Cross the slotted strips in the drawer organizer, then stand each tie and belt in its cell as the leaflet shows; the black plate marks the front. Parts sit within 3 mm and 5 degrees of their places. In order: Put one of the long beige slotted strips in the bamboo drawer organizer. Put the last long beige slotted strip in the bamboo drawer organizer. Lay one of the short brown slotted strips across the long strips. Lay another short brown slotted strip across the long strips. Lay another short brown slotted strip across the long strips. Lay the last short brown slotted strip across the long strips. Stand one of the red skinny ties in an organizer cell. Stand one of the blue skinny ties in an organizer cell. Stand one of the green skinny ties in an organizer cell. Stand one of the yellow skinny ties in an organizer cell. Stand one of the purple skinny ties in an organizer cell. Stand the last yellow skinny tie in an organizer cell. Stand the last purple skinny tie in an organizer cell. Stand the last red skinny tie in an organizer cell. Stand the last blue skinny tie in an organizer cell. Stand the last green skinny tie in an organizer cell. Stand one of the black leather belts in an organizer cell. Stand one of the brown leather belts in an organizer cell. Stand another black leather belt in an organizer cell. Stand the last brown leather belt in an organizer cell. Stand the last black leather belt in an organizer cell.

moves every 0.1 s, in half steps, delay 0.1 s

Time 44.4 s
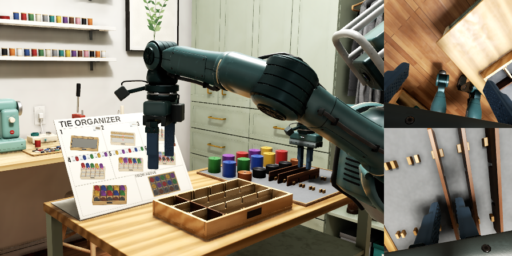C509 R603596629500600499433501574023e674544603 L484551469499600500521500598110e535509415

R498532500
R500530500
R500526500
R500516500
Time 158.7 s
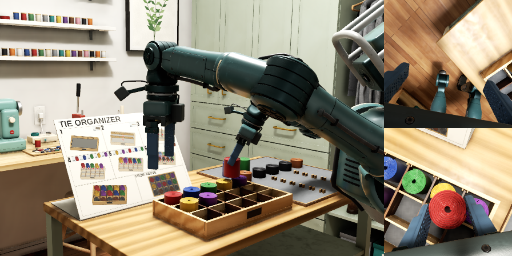C509 R530578574458591507516500599050e607553620 L484551469499600500521500598110e535509415

R473502394500486500500
R476506402500488500500
R483520433500490500500
R493534469
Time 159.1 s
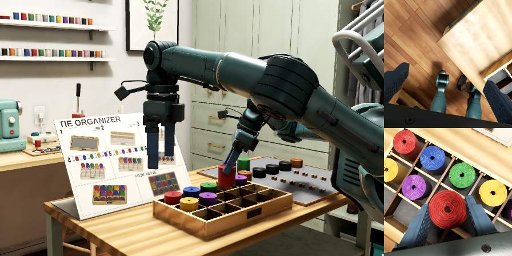C509 R525579552458591503506500600050e586556612 L484551469499600500521500598110e535509415

R497534490
R500522498
hold
R500502502
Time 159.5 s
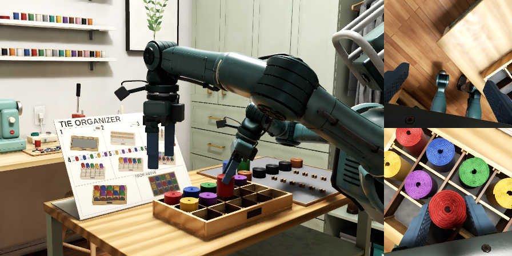C509 R524585549458591502505500600050e584559610 L484551469499600500521500598110e535509415

hold
hold
R500514502
R500532504
R500542502
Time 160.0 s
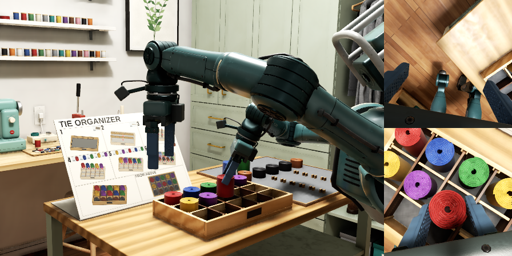C509 R524586550458591502505500600050e584560610 L484551469499600500521500598110e535509415

R500542500
R500534500
R500522500
hold
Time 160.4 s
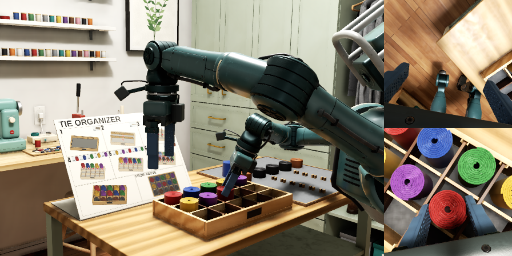C509 R524595550458591502505500600050e587563611 L484551469499600500521500598110e535509415

hold
R500502500
hold
R500504500500500500510
hold
